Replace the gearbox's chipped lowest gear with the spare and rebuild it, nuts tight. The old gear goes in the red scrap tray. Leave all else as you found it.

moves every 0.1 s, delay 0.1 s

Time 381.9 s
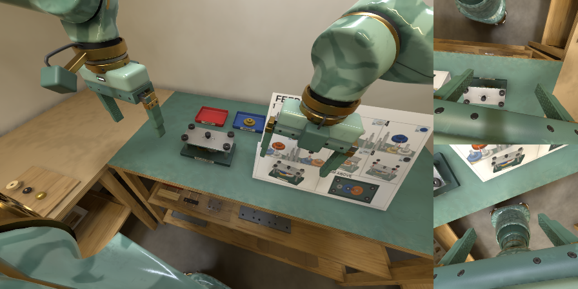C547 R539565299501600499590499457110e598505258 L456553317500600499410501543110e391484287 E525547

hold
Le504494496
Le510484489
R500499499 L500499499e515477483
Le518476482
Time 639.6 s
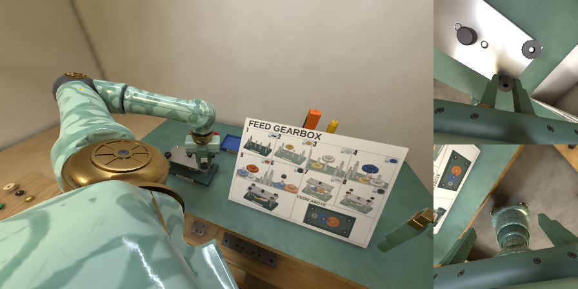C538 R572567258500600499546499411110e594508190 L488604351500600500599500485025e418531341 E562539

L500502500500560500500
L500502500500559500500
L500502500500559501500e500504501
L500502500500560501500
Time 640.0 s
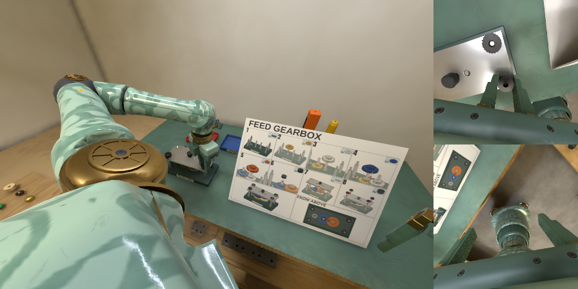C538 R572568258500600499546499411110e594508190 L488605352500600500542500409025e418533341 E562539

L500502500500556500500
L500502500500539500500e498504499
L500502500500520500510
L500502500500508500500
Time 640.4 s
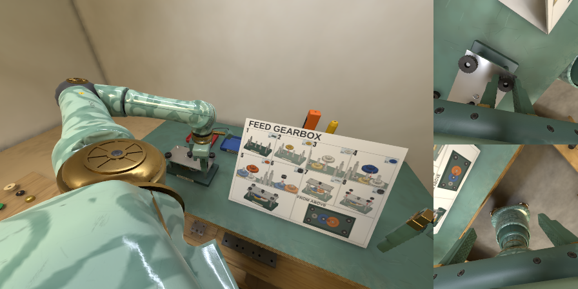C538 R572568258500600499546499411110e594508190 L488605352500600500484500401035e418534341 E562539

L500502500
hold
hold
hold
L500499500500475500500
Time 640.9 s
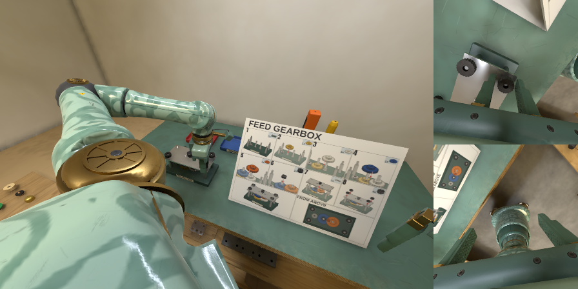C538 R572567258500600499546499411110e594508190 L488605351500600500482500402035e418534341 E562539

L500499500500450500500
L500499499500441500500e499499500
L499499500501440500500
L499500500501440500500
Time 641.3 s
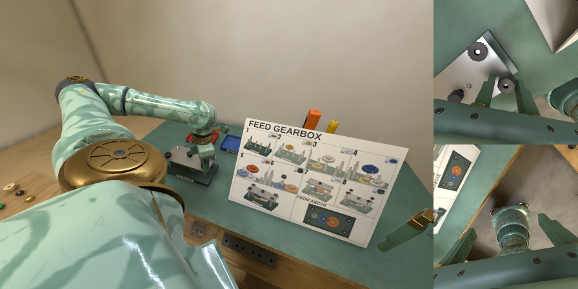C538 R572567258500600499546499411110e594508190 L488605351500600500550500413035e418533341 E562539

L500500499500440499500
L500499500500441499500e501498500
L499499500500441500500
L500499500500440500500
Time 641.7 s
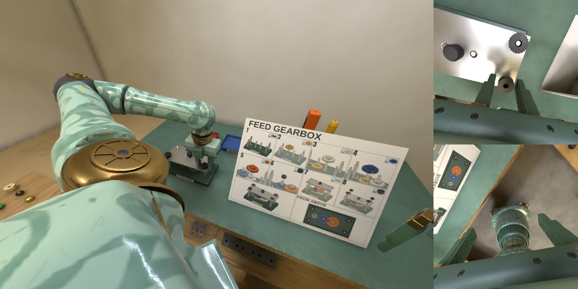C538 R572568258500600499546499411110e594508190 L488605352500600500597500474035e418531341 E562539

L500500499500440500500e502498501
L500500499500441500500
L500499500500441499500
L500499500500440499500e501497500
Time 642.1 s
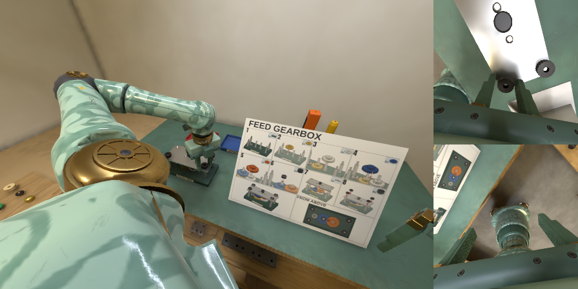C538 R572568258500600499546499411110e594508190 L488605351500600500580500559035e419530342 E562539

L499499500500440500500
L499500499500441500500
L500500499500441500500e502498501
L500499500500440500500
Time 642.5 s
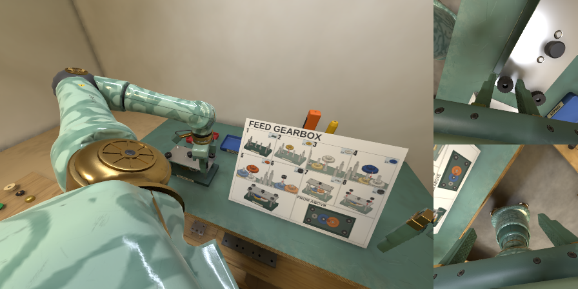C538 R572568258500600499546499411110e594508190 L488605352500600500503500600035e419528342 E562539

L500499500500440500500
L500499499500440499500e499498499
L500499499500443499500
L500500500500459500500
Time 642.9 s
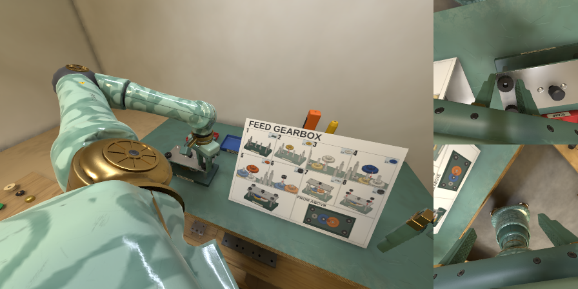C538 R572568258500600499546499411110e594508190 L488605351500600500424500565035e420527342 E562539

L499500500500477500465
L500499500500490500500
L499499500500497500500
hold
